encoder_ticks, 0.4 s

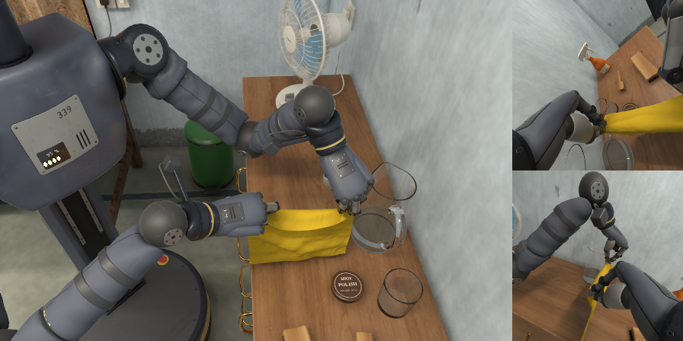R joints 55 11 -65 107 -130 53 -139, 427 193 233, -16 52 -84, 65 70 31, 0, tips 11 47 124, 24 47 125, 7 67 124, -10 42 60, -21 40 54. L joints 34 27 0 112 -149 104 163, 556 320 234, 10 24 -96, -91 42 1, 0, tips 15 -38 125, 23 -45 124, 7 -49 126, -10 -43 56, -22 -42 51. Torso joints 743. Camera 744 -152 859, -45 50 -74, 74 67 0
2673,2175,1311,3266,567,2653,465,0,11,47,124,24,47,125,7,67,124,-10,42,60,-21,40,54,2433,2358,2045,3324,358,3228,3898,0,15,-38,125,23,-45,124,7,-49,126,-10,-43,56,-22,-42,51,743

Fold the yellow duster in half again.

2667,2198,1306,3271,584,2635,446,0,16,51,123,22,43,123,7,67,124,-10,42,60,-21,40,54,2431,2341,2023,3312,354,3203,3889,0,16,-51,121,22,-43,122,6,-43,123,-11,-43,55,-21,-41,51,742
